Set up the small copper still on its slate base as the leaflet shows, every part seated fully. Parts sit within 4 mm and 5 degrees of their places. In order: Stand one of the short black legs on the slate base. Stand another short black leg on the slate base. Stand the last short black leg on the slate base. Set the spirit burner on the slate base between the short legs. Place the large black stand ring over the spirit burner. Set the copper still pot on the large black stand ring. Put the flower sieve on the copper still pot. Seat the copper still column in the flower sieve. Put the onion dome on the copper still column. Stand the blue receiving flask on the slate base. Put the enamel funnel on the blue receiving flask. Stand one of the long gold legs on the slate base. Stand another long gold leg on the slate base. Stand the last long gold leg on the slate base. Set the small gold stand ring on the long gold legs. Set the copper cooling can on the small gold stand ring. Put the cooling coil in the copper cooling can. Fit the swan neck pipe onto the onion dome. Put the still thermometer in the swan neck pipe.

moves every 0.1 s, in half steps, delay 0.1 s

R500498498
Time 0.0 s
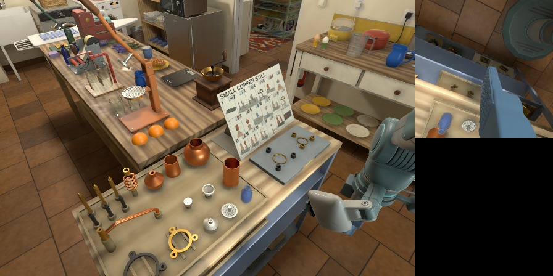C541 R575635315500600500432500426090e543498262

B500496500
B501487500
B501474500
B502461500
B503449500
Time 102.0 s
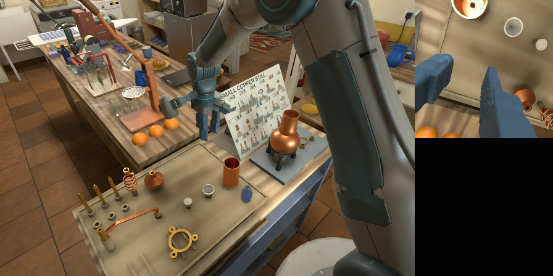C541 R489638398499600498429498429036e524517333

R399538475
R399540475
R401542477500500504500
R403544477
R405546479
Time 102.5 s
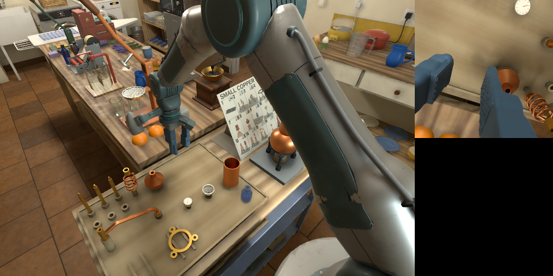C541 R463649393498600497429497430036e509528335

R409548480
R424546482500500502500
R442542484
R465534490
R481526494
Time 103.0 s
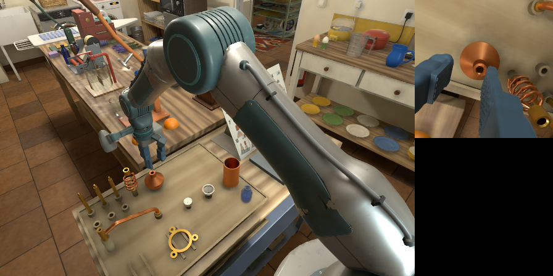C541 R442662389498600497429496430036e497541336

R494512497
R500504498500500502500
hold
R502496500
hold
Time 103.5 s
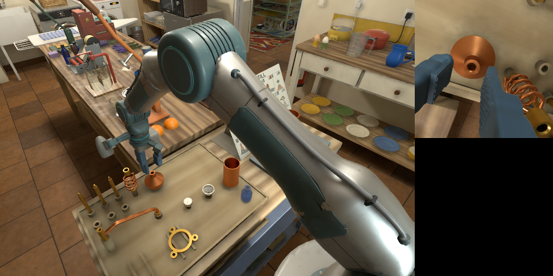C541 R441664389497600497429496430036e496542336

hold
hold
R502496500
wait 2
R502498500
hold
R502506498
R502518498
R502530498
R502538498
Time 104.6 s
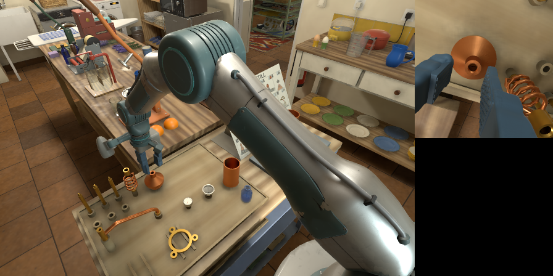C541 R441667389497600497429496430036e496544337

R502536498
R502528498
R504516500
R504506502
R504498504
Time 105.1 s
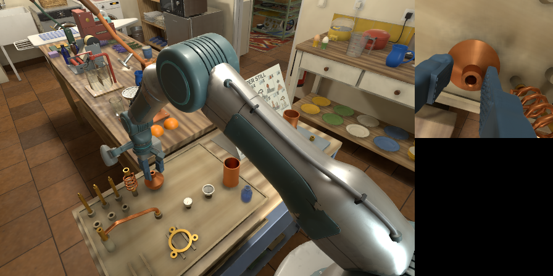C541 R442674389497600497429496430036e495548339

hold
hold
R502496498500500500464
hold
hold
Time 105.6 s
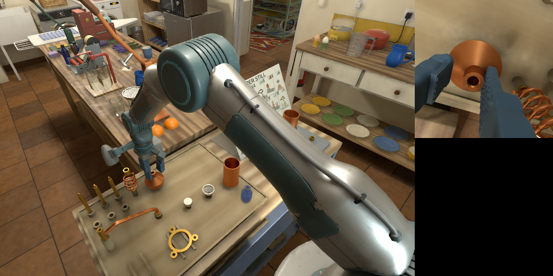C541 R442674390497600497429496430028e495548339

hold
hold
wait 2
R502490498
R502480498
R502466498
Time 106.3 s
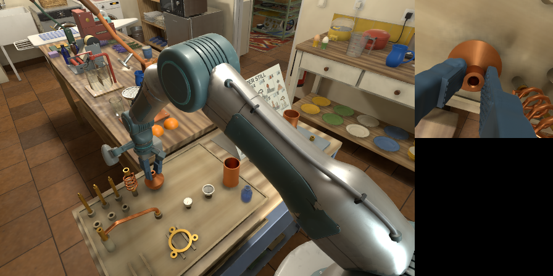C541 R442673390497600497429496430022e495547338

R502460498
R502462498
R500470500
hold
R502492498
